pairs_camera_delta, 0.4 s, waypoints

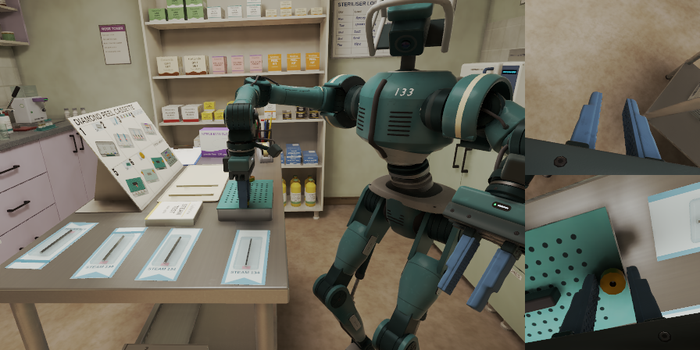R -46 62 792, 3 95 32, -10 33 -94, 32. L 238 138 373, -53 85 -5, -48 -26 84, 24. Base. Camera 367, -3 -95 -32

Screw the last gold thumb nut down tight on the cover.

R: position x=+0 y=+0 z=+0 rotation rx=-2.1 ry=-46.1 rz=-15.4 | base forward=+0 left=+0 turn_left=+0.0
